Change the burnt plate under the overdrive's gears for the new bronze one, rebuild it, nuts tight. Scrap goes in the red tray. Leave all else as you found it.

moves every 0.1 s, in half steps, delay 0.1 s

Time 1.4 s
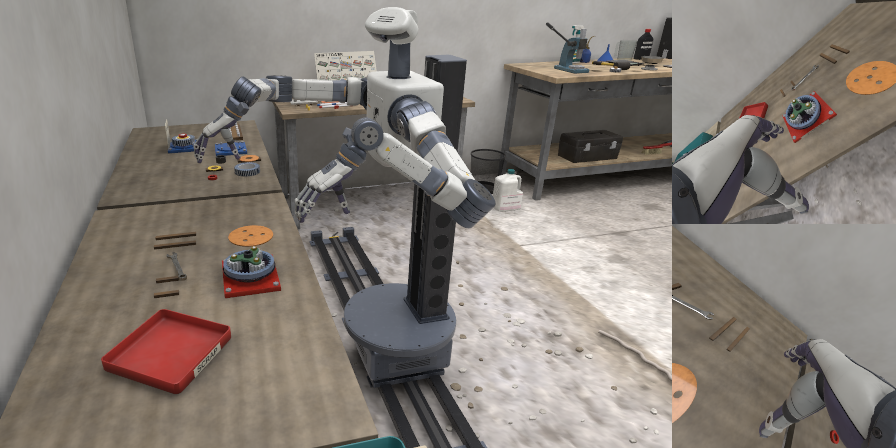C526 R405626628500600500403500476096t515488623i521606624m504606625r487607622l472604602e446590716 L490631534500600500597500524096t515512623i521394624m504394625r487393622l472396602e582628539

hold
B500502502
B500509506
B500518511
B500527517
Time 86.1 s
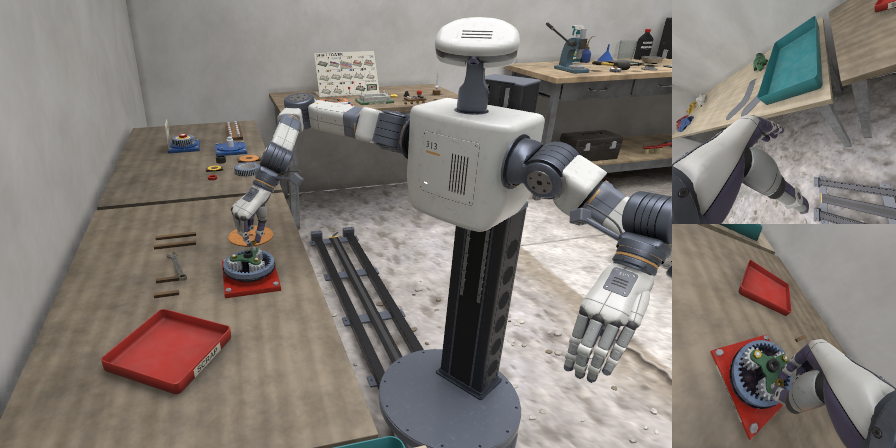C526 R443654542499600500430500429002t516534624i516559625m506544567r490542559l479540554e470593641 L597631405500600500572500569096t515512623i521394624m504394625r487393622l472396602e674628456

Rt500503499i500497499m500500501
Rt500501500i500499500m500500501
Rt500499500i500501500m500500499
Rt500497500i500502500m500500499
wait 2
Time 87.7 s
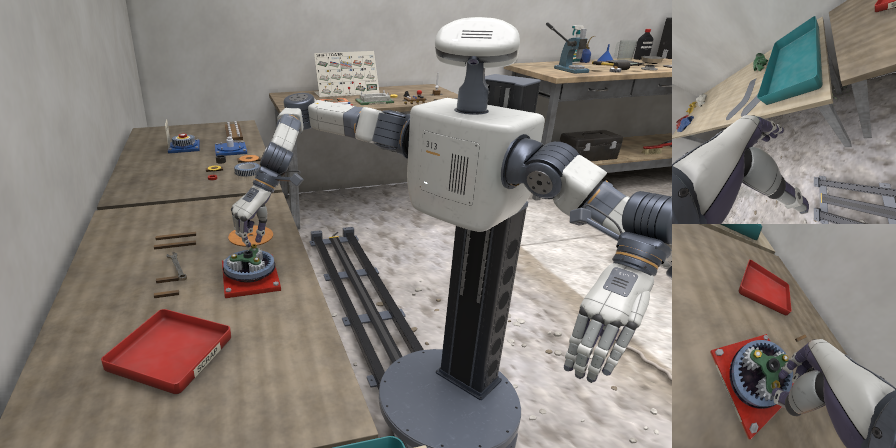C526 R443654542499600500430500429007t515532624i516563626m507543574r490541565l479539559e470593641 L597631405500600500572500569096t515512623i521394624m504394625r487393622l472396602e674628456

Rr500499501
hold
Rr500499501
hold
R500498500498514500500
R500496498498536498500
R502494498500566498500
R500492498502594498500
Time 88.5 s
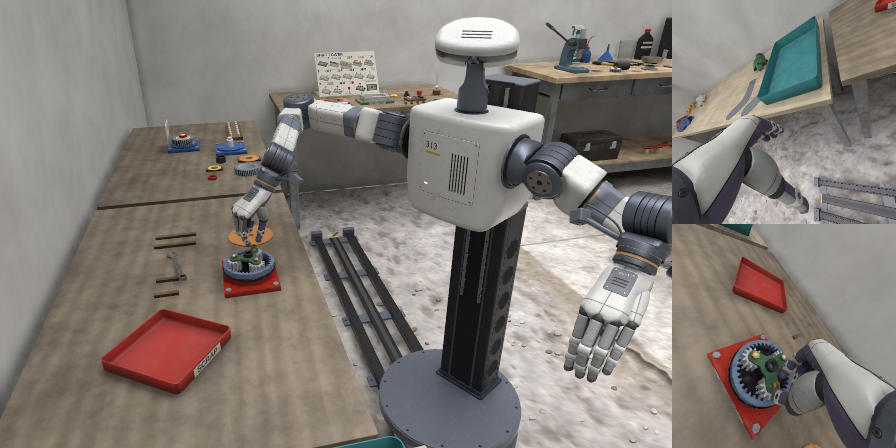C526 R443654542500600500423500437007t515532624i516563626m507543574r490540566l479539559e469593640 L597631405500600500572500569096t515512623i521394624m504394625r487393622l472396602e674628456

R500496498502612500500
R500500498502620500500
R500502498502620502500e450472376
R500502500502620500500
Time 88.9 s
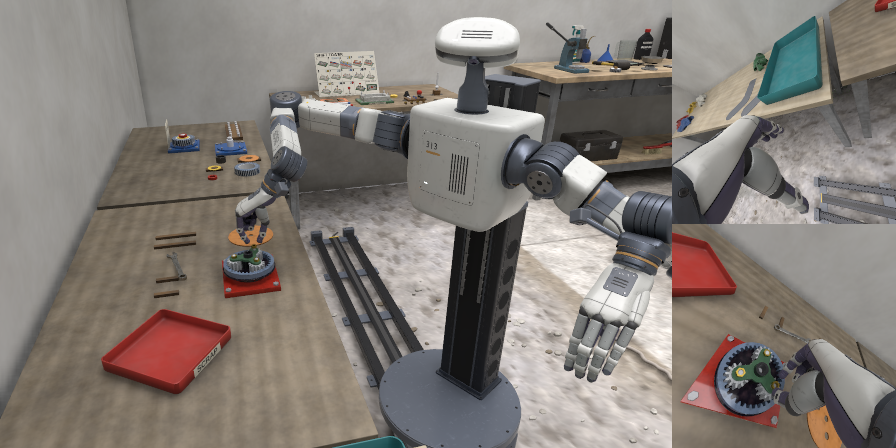C526 R444653542501600499400501502007t515532624i516563626m507543574r490540566l479539559e460589623 L597631405500600500572500569096t515512623i521394624m504394625r487393622l472396602e674628456

R500502500502620500500e473486388
R502504500502618498500e484472404
R502504500502620498500e493458412
R500502500502620500500
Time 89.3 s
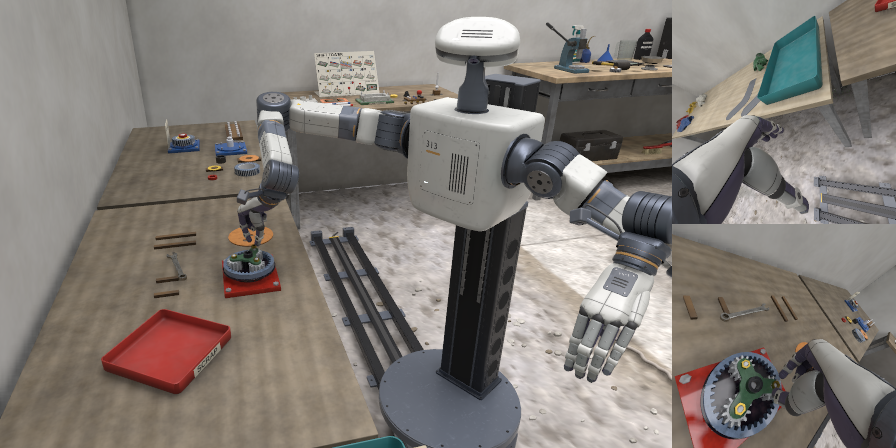C526 R444654542500600499432501574007t515532624i516563626m507543574r490540566l479539559e454585602 L597631405500600500572500569096t515512623i521394624m504394625r487393622l472396602e674628456

R500500498502620500500e497498449
R500504500500618498500
R498504500500618500500
R500504500500620500500
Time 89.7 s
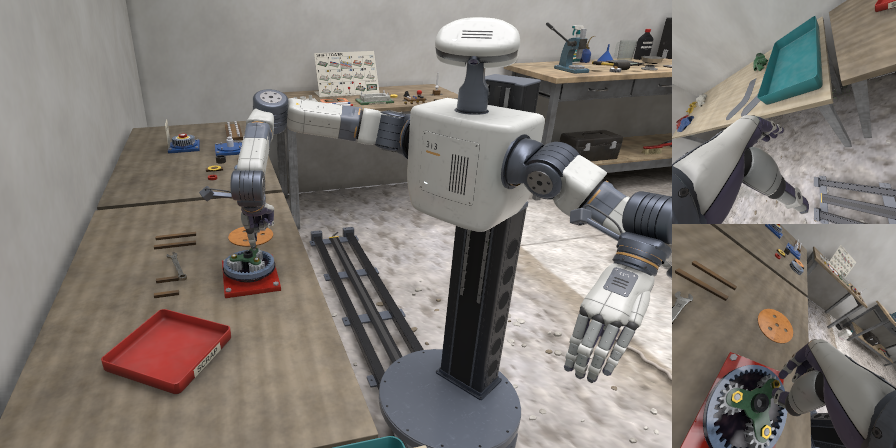C526 R444654541500600500507500600007t515532624i516563626m507543574r490540566l479539559e453582592 L597631404500600500572500569096t515512623i521394624m504394625r487393622l472396602e674628456

R500506500500620500500e499514518
R500508502500618500500
R498510502500604500500
R500512502500582500500
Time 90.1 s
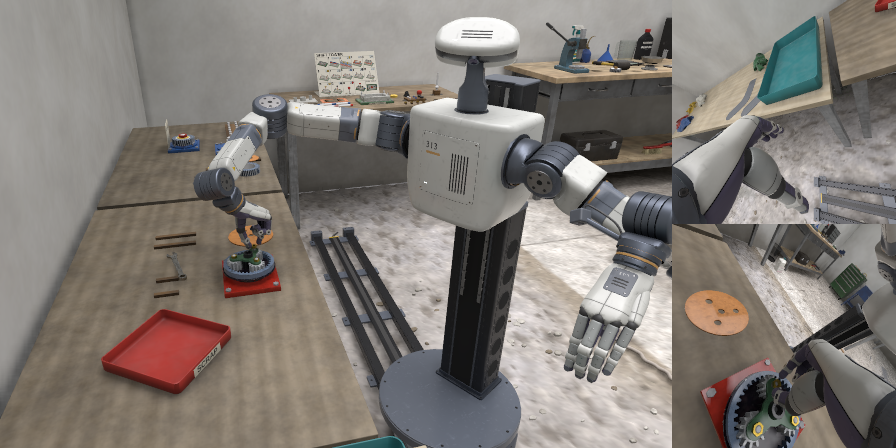C526 R444656541500600500577500563007t515532624i516563626m507543574r490540566l479539559e453586594 L597631404500600500572500569096t515512623i521394624m504394625r487393622l472396602e674628456

R500510500498552500500
R500504500498524500500
hold
R500500500
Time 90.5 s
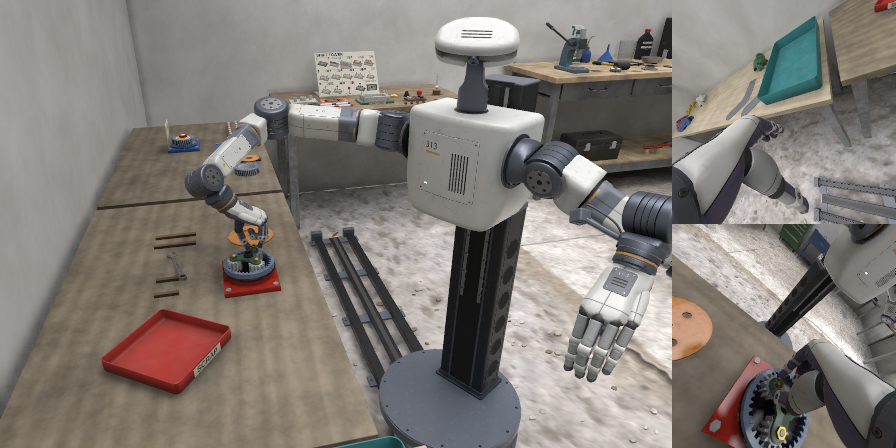C526 R444657541500600500596500527007t515532624i516563626m507543574r490540566l479539559e453588601 L597631405500600500572500569096t515512623i521394624m504394625r487393622l472396602e674628456

hold
Rt500503501i500495500
hold
Rt499504500i500495500
Rt500502499i500497499
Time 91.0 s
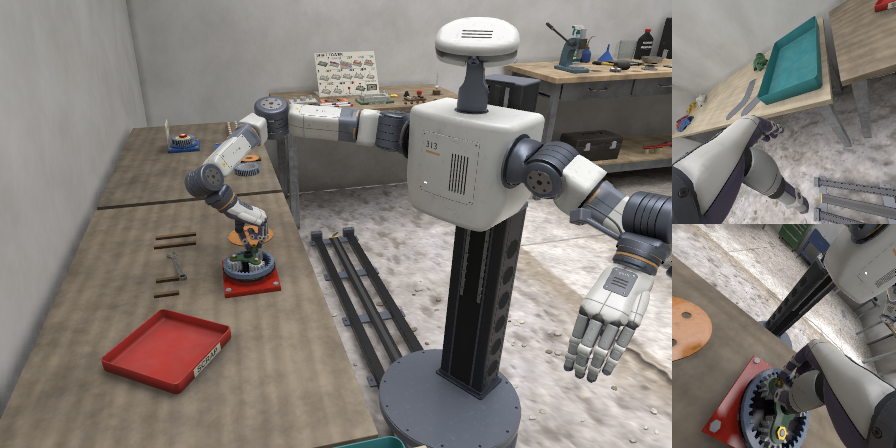C526 R444657541500600500596500527004t515533625i516561626m507543574r490540566l479539559e453588601 L597631405500600500572500569096t515512623i521394624m504394625r487393622l472396602e674628456

Rt500507498i501493498m500500498r500500499l500501499
Rt501511496i502489496m500500497r500500497l500500497
Rm500500497
Rm500500497r500500497l501500497
R500500500t502510497m500500497r500500497
Rt502507499i501492498m500500497l501501498
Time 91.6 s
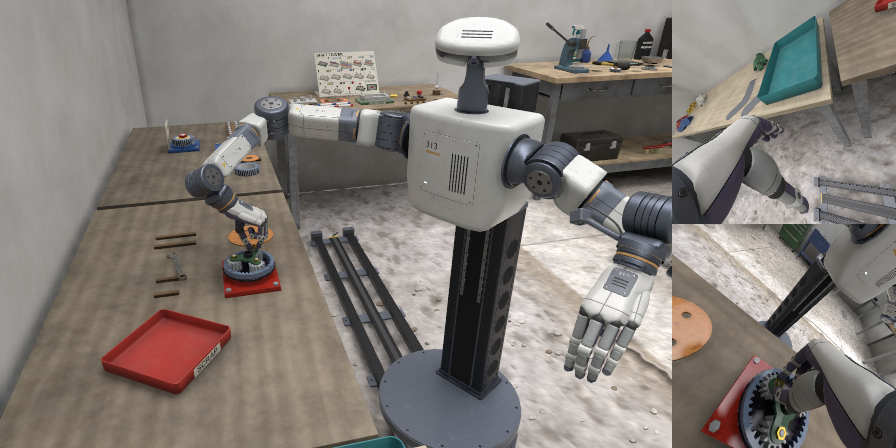C526 R444657541500600500596500527002t514534624i516559625m507544571r491540562l479539556e453588601 L597631404500600500572500569096t515512623i521394624m504394625r487393622l472396602e674628456

R500500500500496500500t502504499i501495499m500500497r500500497l500501498
R500498500500478500500m500500497r499501498
R500498500500456500500t501505499
R502500500500428500500m499500500l500500501
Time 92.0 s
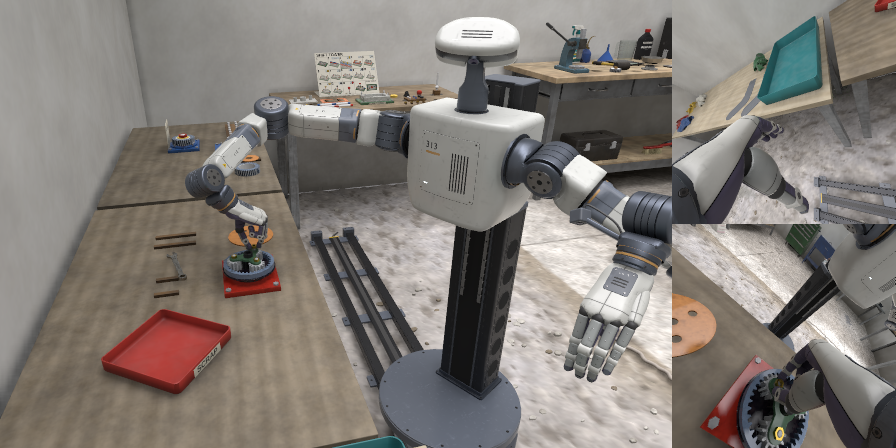C526 R444657541500600500593500536003t515534624i516560626m507544567r490540559l479540554e453588600 L597631405500600500572500569096t515512623i521394624m504394625r487393622l472396602e674628456

R502500502500408500500e499486461
R502500500500398500500
R500498500502396502500t499506498i500495498r500501500
R500498500502396502500t499507498i501494498m500500499l500501499
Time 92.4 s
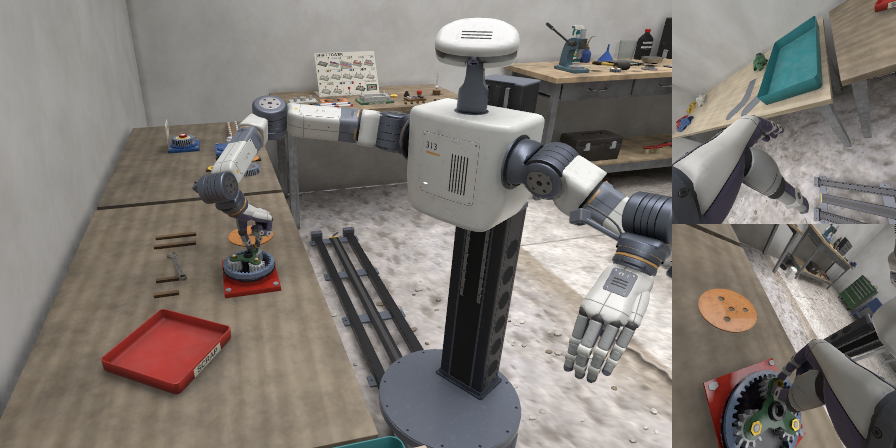C526 R444657542500600499555500584002t517534625i516559626m506544567r490541559l479540554e453586593 L597631404500600500572500569096t515512623i521394624m504394625r487393622l472396602e674628455

R500498502500398500500i501493498r500501499e502480498
R500500500500396500500t497508498i501491498m500501498r500501498l500501498
R502500500500396500500t496509497i501491497m500501498r500501498
R502500500500394500500t496510497i501491497m500501498r500501498l500501498
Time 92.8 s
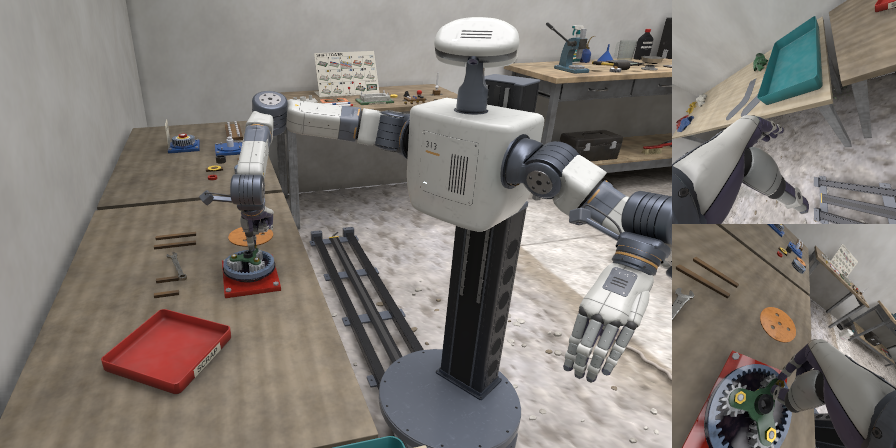C526 R443657542500600500487500599002t518535625i516558626m506544566r490542558l478541553e453583592 L597631404500600500572500569096t515512623i521394624m504394625r487393622l472396602e674628456

R502500500500396500500m500500498r500501498
R500500500500396500500t498508497i502491497e509484556
R498500500500396500500t497506498i501492497
R500500500500396500500
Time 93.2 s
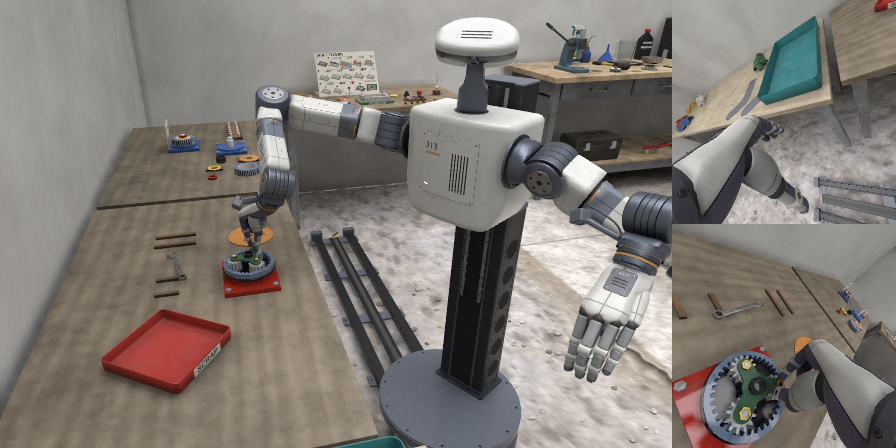C526 R443657542500600499425500566001t518535624i516558626m506545564r490543556l478542551e454581600 L597631405500600500572500569096t515512623i521394624m504394625r487393622l472396602e674628456

R502500502500396500500t496508498i501492498e521528603
R504500503500398500500i502491497
R501500504500398500500t495509497e539552618
R500500502498396500500i502489496
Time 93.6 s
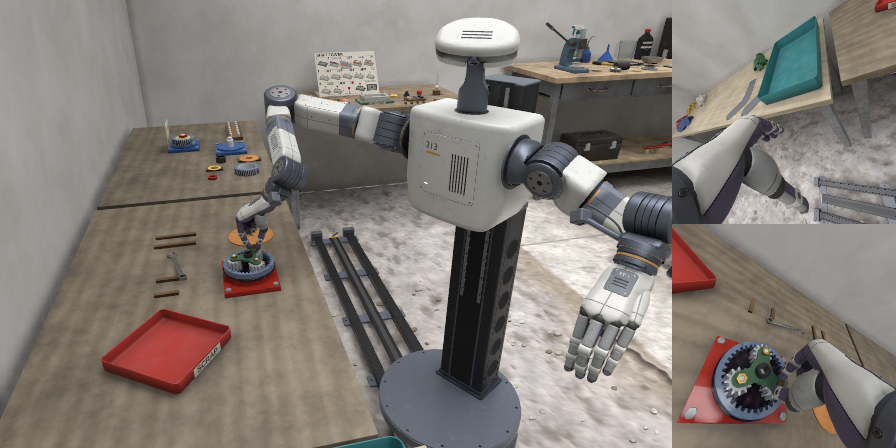C526 R443657541500600500400500502001t517535624i516559626m506545563r490543556l478542551e458584618 L597631405500600500572500569096t515512623i521394624m504394625r487393622l472396602e674628455

R499500504498396500500
R497500506498400500500i501491497
R497500506498406500500
R495500505498422500500
